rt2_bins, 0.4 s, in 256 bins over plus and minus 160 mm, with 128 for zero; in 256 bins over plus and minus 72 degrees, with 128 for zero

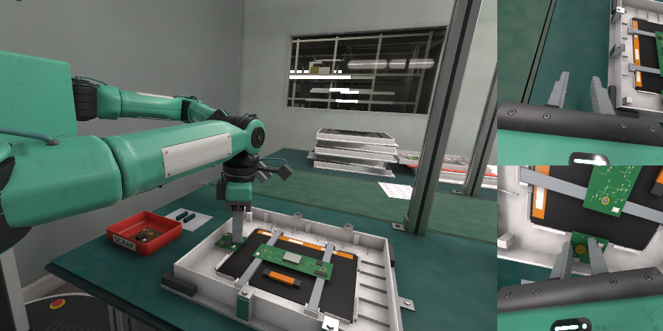R 652 7 35, 0 0 -100, 18 -98 0, 24. L 683 221 100, 74 -20 -64, -26 -96 0, 32. Base. Camera 745 -466 308, -15 96 -25, 98 17 5

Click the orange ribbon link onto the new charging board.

0 127 125 153 129 127 128 189 128 128 128 128 128 128 181 128 128 128
